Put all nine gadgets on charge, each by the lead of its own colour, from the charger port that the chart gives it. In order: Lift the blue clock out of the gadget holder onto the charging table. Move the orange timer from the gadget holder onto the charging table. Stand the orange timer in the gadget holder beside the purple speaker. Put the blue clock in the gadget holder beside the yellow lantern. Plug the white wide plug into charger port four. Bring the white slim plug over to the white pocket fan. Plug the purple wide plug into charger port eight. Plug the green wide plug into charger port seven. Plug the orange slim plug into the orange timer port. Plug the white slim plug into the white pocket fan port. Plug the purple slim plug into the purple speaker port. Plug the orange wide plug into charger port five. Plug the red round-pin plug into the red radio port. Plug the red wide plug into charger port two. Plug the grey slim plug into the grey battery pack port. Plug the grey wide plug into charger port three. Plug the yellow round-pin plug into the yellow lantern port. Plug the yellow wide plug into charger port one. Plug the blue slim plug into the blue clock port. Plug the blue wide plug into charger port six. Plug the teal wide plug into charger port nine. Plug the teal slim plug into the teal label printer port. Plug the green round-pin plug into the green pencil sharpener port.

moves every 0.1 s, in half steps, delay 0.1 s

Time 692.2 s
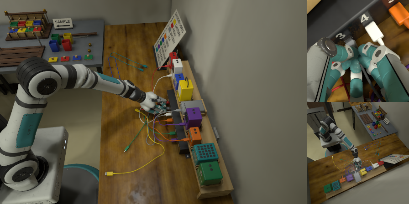C552 R515719416570571507429570493001t500488642i512497649m505504645r494503645l486496648e416607359

R508492500498500510500
R510494500500500506500
R510496500500500504500
R512496500
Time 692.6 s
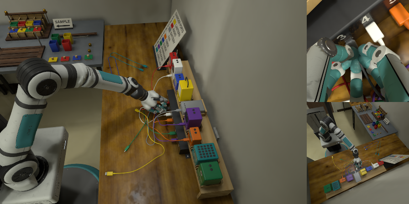C552 R515718416566575506426566492001t500488642i512497649m505504645r494503645l486496648e416607359

hold
hold
hold
hold
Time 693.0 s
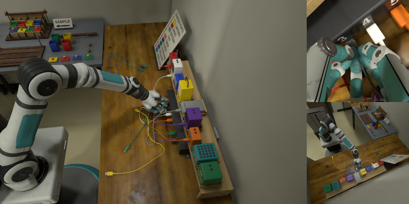C552 R516718417565575506425566492000t500488642i512497649m505504645r494503645l486496648e417607359

R510498498t500503499i474507484m488487489r513487489l523507487
R512498500i473508483m487486488r513486488l524507486
R512496500t500503498l524507485
Rt500504498i471508483m487485487r514485487
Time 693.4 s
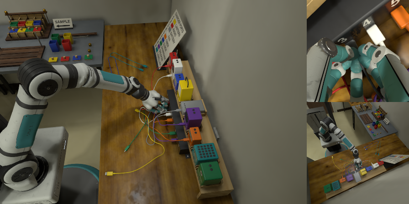C552 R517718417565575506425566492000t500489642i513497650m505504646r495504646l487497648e417607359

Rl524506484
hold
R510498500i470508483
R504498500m486484486l525506484
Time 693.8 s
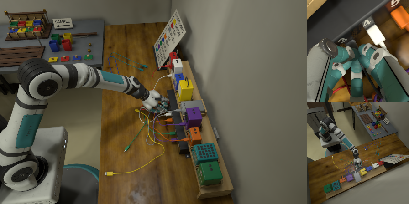C552 R517718416565575506425566492000t500490641i512498651m505504646r495504646l486497648e417607359

R500498500
R498498500
R496498498i470509482
R496498498r515485487
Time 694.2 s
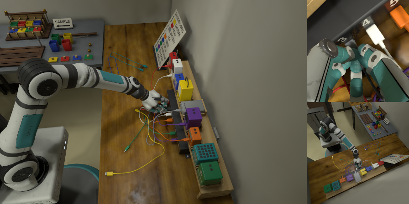C552 R516718416566575506425566492000t500490641i512497652m505504646r494503646l486496649e417607358

R496498500i469509482
R496498500r515485487
Rm486484487r515485487
Ri469510481l526508483
